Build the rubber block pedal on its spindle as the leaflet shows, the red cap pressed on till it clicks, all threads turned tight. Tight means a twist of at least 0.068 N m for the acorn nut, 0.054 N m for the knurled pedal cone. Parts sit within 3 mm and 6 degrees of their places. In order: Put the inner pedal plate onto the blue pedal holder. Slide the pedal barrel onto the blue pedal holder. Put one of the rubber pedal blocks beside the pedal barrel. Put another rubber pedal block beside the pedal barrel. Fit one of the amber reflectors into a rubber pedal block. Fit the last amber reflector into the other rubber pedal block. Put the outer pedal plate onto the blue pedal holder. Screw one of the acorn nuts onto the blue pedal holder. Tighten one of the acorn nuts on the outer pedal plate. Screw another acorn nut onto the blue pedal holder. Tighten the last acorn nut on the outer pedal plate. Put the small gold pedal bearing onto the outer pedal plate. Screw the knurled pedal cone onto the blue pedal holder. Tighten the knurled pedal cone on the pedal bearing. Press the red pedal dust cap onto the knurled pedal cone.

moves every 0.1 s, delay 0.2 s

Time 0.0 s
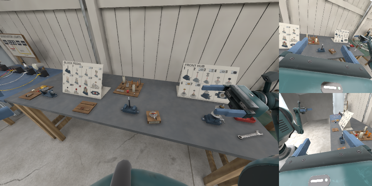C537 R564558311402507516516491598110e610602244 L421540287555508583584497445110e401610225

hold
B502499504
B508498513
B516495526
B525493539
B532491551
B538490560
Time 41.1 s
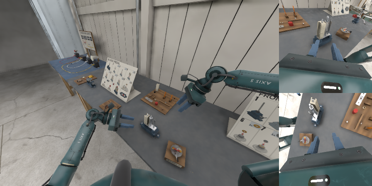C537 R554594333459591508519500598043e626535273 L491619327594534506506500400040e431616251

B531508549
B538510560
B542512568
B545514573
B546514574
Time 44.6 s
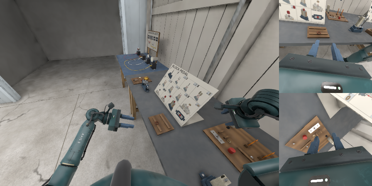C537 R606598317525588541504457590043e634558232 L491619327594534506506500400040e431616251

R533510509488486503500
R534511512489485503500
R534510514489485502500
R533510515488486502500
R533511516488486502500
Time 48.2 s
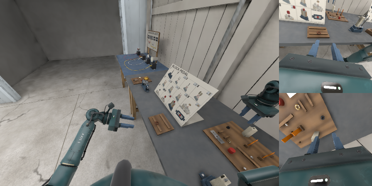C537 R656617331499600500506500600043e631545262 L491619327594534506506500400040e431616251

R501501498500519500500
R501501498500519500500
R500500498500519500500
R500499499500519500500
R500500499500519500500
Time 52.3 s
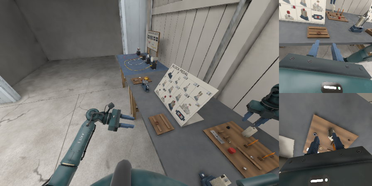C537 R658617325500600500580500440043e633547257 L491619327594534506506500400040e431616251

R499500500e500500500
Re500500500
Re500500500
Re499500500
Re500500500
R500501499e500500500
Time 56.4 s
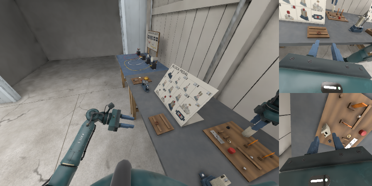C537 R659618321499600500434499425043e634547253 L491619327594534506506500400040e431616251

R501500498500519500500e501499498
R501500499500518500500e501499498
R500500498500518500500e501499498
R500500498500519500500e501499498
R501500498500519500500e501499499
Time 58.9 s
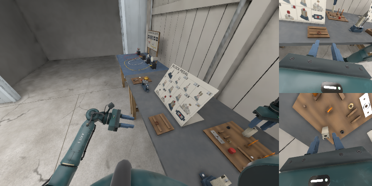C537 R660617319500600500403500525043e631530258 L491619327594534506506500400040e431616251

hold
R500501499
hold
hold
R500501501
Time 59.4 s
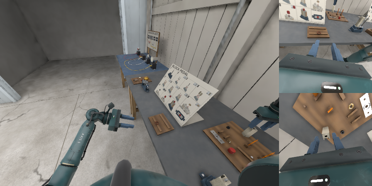C537 R660618319500600500403500525043e631530258 L491619327594534506506500400040e431616251

R500507503499498500500
R500514504499497500500
R501518503
R501518501
R501515500
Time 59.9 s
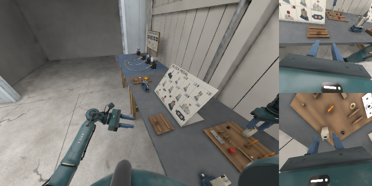C537 R660621320500600500403500523043e631534259 L491619327594534506506500400040e431616251

R500512500
hold
R500502500
hold
R500500500500500500460
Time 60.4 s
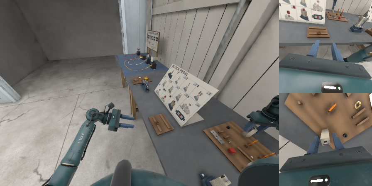C537 R660628320500600499402500522043e631538260 L491619327594534506506500400040e431616251

R500500500500500500460
R500500500500500500460
R500500500500500499466
hold
hold
hold
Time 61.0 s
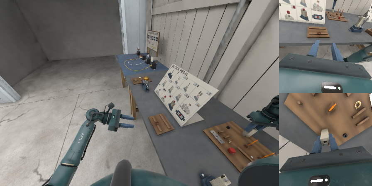C537 R660628320500600500402500522023e631538260 L491619327594534506506500400040e431616251

hold
hold
hold
R500499501
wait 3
R500486500500495501500 L501500499
R499472501501490501500e500484493 L501500498
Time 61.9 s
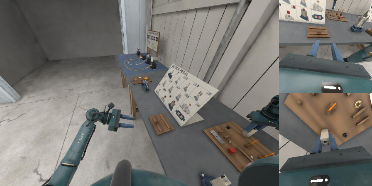C537 R660628320501600500402501522023e631538260 L491619327594534506506500400040e431616251

R495467502502486499500e499477490 L502500497
R491472501503484498500e498475489 L502500497
R484480501506483498500e497472488 L502500497500501500500
R479486500508483498500 L502500497
R476491500509483497500 L502500497
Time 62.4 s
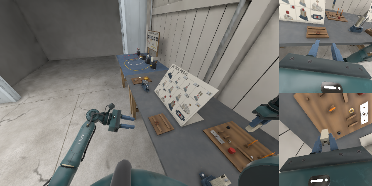C537 R657615321502600504400502501023e631530256 L492619326594534505506500400040e431616250

R476493501509482497500 L503500497
R477494501509482497500 L503500498
R477495501508482497500 L503500497500501500500
R475494501508482498500 L502500497
R474494502509483498500 L502500497
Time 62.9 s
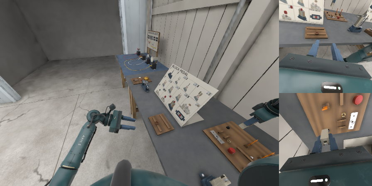C537 R645611321503598521405510470023e629517249 L493619324594534505505500400040e431617249

R474493501509483497500 L502500497
R473493500509482497500 L502500497
R473492500509482497500 L502500497500501500500
R473491500509482497500 L503500497
R472491499508482498500e500500484 L503500497
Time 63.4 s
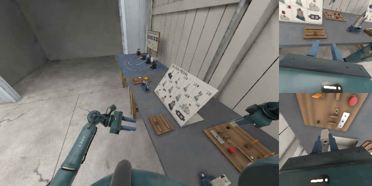C537 R632607321499593537420522444023e627511243 L494619323594534504504500400040e431617249

R471491499507482499500e502504483 L502500497
R470490498505481500500e503507484 L502500497
R470490497503481500500e503508486 L502500497
R469490497503480500500 L502500497500501500500
R468490497503480501500 L503500497
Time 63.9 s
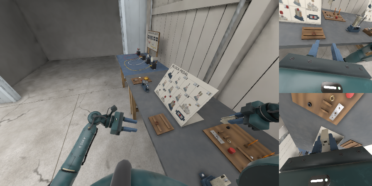C537 R618603320489588546441532426023e627510235 L495619321594534503503500400040e432618248

R468488496503480501500 L503500498
R468488495503480500500 L502500497
R467488495503481500500 L502500497
R466487495503481500500 L502500497500501500500
R466487495503480501500 L503500497
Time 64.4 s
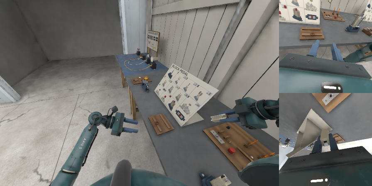C537 R601597318473586544471536411023e628515229 L497619320594534502502500400040e432618247

R466487494503480501500 L503500497
R469488494503480500500e506514502 L503500497
R472490495503480500500 L502500497
R475491496503480501500 L502501497500501500500
R477492495503481501500 L502501497
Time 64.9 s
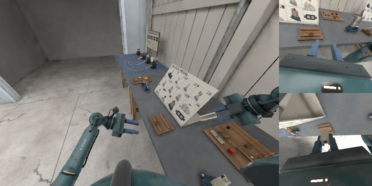C537 R582590315457583535508542409023e630520229 L498619318594534501501500400040e432618246

R479493495503481500500 L502500497
R479493495503480500500 L502499497
R481494495503481499500 L502500497
R482495495503481497500 L502500497500501500500
R482496495503481495500 L502500497
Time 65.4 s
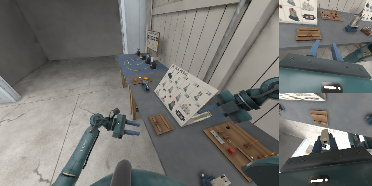C537 R570586312446582521539546420023e633527234 L499620316594535500500500400040e433619245

R483497495503482494500 L502500498
R484497495504482494500 L503500497
R485497495504482494500 L503500497
R485498496504482493500 L503500497500501500500
R485499496504482493500 L502500497
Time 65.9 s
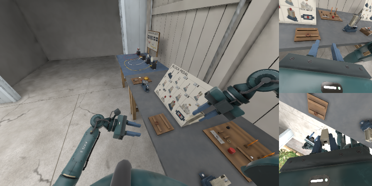C537 R562584310449586508567545442023e634535244 L501620315594535500499500400040e433619244

R486499496504482494500 L502500497
R487499495504481494500 L502500497
R488500495504481493500 L502500497
R488500496503482493500 L502500497
R489501496503482493500 L502500497500501500500
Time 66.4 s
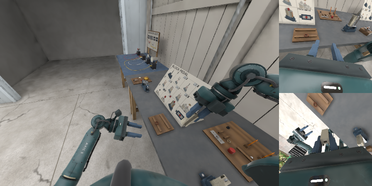C537 R554583307459591499588539472023e632549258 L502620313594535499499500400040e433619244

R490501496504482493500 L502500497
R491501496504482493500 L502500497
R492501497504482494500 L503501497
R492501497503482494500 L503501497
R492501497503482493500e486502522 L503500497500501500500
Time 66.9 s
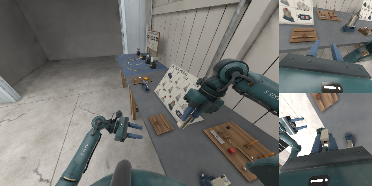C537 R549584305471596494596529502023e625560273 L503620312594535498498500400040e433619243

R492501497504481493500e488493520 L502500497
R493501498504481493500e491488517 L502500497
R493501498504482494500e491487515 L502500497
R492500498504482494500e491486515 L502499497
R492501497504482493500e489484516 L502500497500501500500
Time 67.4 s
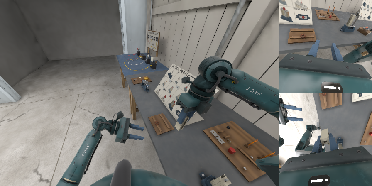C537 R545584304487599493591515539023e618559284 L505620310594535497497500400040e434620242

R493501498504482493500e488482515 L502500497
R494500499503485495500e491485511 L502500498
R496500499502489497500e493487507 L502500498
R498500499501494498500e496492504
hold
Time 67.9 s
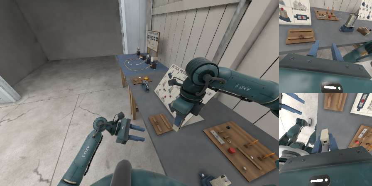C537 R541585303499600498576502565023e613551291 L506620309594535496496500400040e434620241

hold
hold
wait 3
L500500499
Le504502499
hold
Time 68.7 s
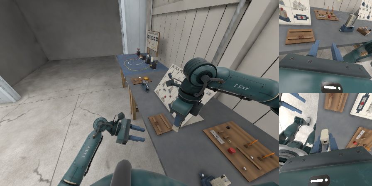C537 R541585303501600498574501568023e612549292 L506620309594535496496500400040e434620241

hold
hold
B499500499
B498500496
B497499492
B495498488
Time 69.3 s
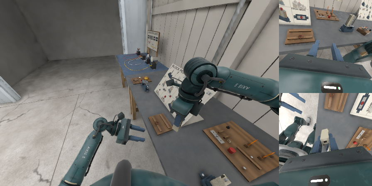C537 R541585303501600498574501568023e612549293 L506620308594535496496500400040e435620241

B494498486
B494498485
L500500500 B494499485
B494499486
B495499489
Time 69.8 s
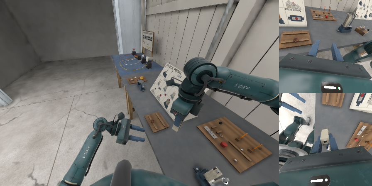C537 R541585303500600498574501568023e612549293 L506620308594535496496500400040e435620241

B497499493
hold
hold
hold
hold
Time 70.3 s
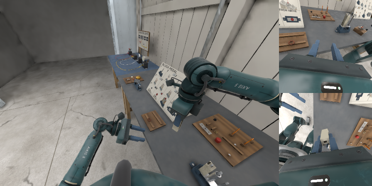C537 R541585303500600498574501568023e612549292 L506620308594535496496500400040e435620241

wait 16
B497501495
B490503481
B481505465
B476507457
B478506462
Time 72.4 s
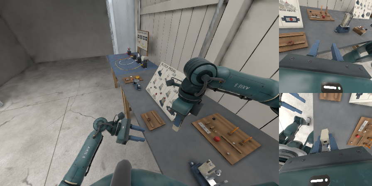C537 R541585302501600498574501568023e612549292 L506620308594535496496500400040e435620240

B487503477
B495499487
B495496479
B489493461
B483491446
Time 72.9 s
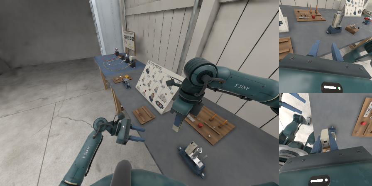C537 R541585303500600499574501568023e613549293 L506620309594535496496500400040e436620242

B480490441
B480490443
B484492453
B490495470
B497498488
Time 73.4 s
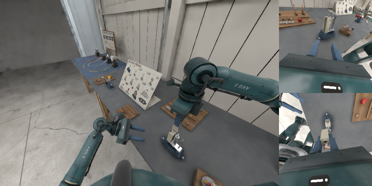C537 R541585303500600498574501568023e612549292 L506620308594535496496500400040e435620241

hold
hold
hold
hold
R501510500
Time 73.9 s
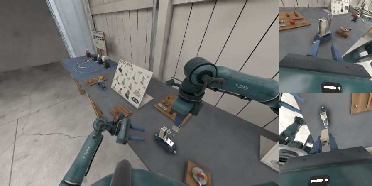C537 R541585302501600498574501568023e612549292 L506620308594535496496500400040e435620241

R502520500500499500500
R503523500
R501519500
R500512500
hold
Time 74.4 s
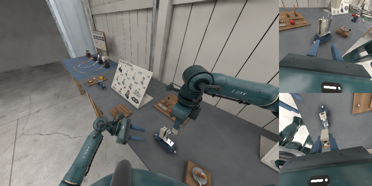C537 R542590303501600498573501568023e614552291 L506620308594535496496500400040e435620241

hold
hold
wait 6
R500502501
R500503501501500501500
R501503500
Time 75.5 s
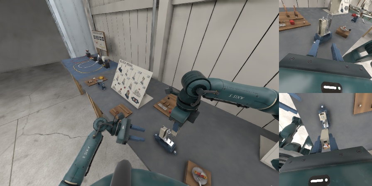C537 R542594303501600498573501568023e614553290 L506620308594535496496500400040e435620241

R501503499501500501500
R500503500
R500503500501500500500
R500504500
R500504500501500501500
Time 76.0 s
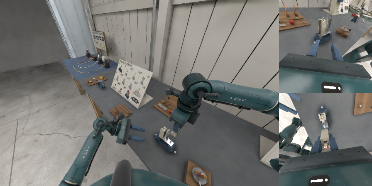C537 R542596303499600500573501568023e615554289 L506620308594535496496500400040e435620241

R500505500
R501505500500500500500
R500500500500500500500
hold
hold
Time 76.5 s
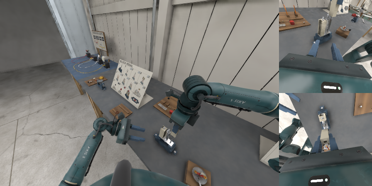C537 R542597303499600501573500568023e615554289 L506620309594535496496500400040e435620241

hold
hold
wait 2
R500500500499500499500
R500501500
R501501499
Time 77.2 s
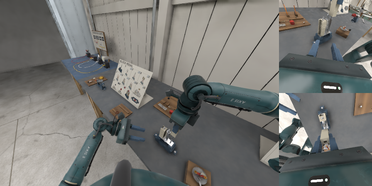C537 R542597303499600501573501568023e615554288 L506620308594535496496500400040e435620241

hold
hold
R501500500
hold
R501500501
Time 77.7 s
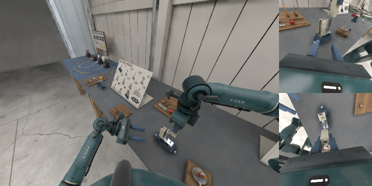C537 R542598303499600500573500568023e615554289 L506620308594535496496500400040e435620241

hold
R500501501
R499501501
R498500500
hold
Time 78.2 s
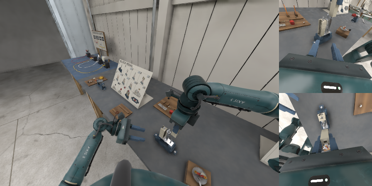C537 R543598303499600500573501568023e616554288 L506620308594535496496500400040e435620241

R499500499
R500501499
R501501498
R501501499
R501501500
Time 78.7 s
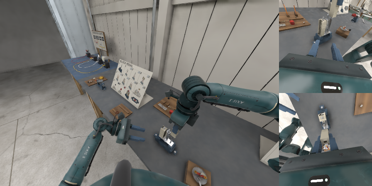C537 R542598303499600500573500568023e615555289 L506620308594535496496500400040e435620241

hold
R500501501
hold
hold
hold
